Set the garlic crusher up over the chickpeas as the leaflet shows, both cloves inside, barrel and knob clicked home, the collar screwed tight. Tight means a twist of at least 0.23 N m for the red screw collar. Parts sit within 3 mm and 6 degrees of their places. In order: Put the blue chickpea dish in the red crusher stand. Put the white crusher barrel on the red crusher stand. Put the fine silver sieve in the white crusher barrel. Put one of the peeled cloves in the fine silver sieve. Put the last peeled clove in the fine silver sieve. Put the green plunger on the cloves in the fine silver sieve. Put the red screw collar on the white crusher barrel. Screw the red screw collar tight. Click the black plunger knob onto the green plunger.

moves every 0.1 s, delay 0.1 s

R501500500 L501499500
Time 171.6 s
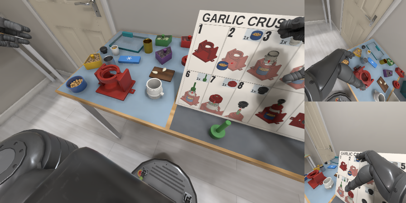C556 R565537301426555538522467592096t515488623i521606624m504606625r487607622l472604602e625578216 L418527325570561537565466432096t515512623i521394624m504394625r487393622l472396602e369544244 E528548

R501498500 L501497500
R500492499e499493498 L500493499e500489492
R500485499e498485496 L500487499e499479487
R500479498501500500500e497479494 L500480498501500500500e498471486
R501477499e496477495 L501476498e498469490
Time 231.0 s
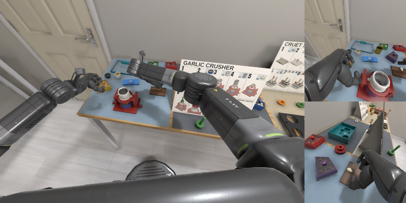C554 R510630381504592539599501487029t516517607i516577607m506544574r490540566l479540560e543574318 L436608357555576533543508410018t517476606i517430608m506456574r490460566l479461560e375587254 E495553

R504513503 L483501498503487488500
R502504501500500500500 L486502497502489490500
L491500498502492493500
L495500499501495496500
L498499499500497498500
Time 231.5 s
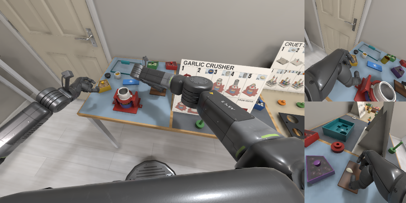C554 R513637382506593537599500484029t516517607i516577607m506544574r490540566l479540560e541577317 L428609357560564548562501422018t517476606i517430608m506456574r490460566l479461560e375590247 E495553

hold
hold
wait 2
R500498499
L502498499
R500499499
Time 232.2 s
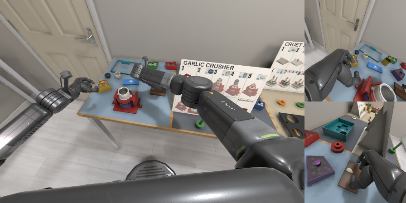C554 R513637382506593537599500484029t516517607i516577607m506544574r490540566l479540560e541577317 L427609357560563550564500423018t517476606i517430608m506456574r490460566l479461560e375590246 E495553

hold
hold
hold
R502506501501499500500t501505500i501495500
R503512503
R504515504501498500500i500495500
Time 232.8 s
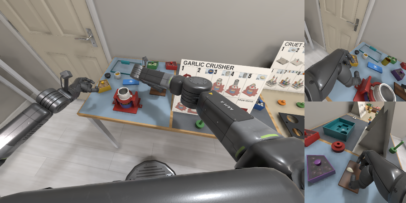C554 R513639383506593537599500484025t517519607i517574608m506544574r490540566l479540560e540577317 L427609357560563550564500423018t517476606i517430608m506456574r490460566l479461560e375590246 E495553

R503514504t500503500i500495500
R502513505501499500500i501495500
R502511505i501495500
R502510504t500503499i500495500 L501499499
R502509503t500503499i500495500
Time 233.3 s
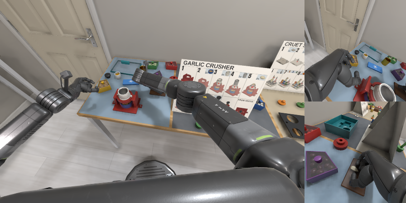C554 R514646385505592539599500486017t517523607i518567608m506544574r490540566l479540560e536580315 L427609357560563550564500423018t517476606i517430608m506456574r490460566l479461560e375590246 E495553

Rt500504500i500495500
R502501500t501503501i501495500
Rt501503501i501495500
Rt500504500i500495500
Rt500504500i500495500
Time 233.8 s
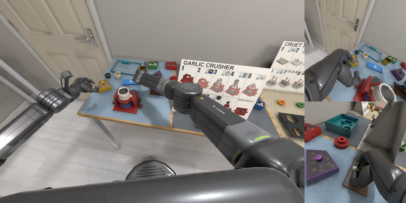C554 R514648387505592539599500486007t518529606i519559608m506544574r490540566l479540560e533581314 L427609357560563550564500423018t517476606i517430608m506456574r490460566l479461560e375590247 E495553

R502501499t499504500i500495500
Rt500501500i500499500
Rt500503499i501498498m500500497r500500497l500500498
Ri501497498
Rt500504499i501495498m500500497r500500497l501500497
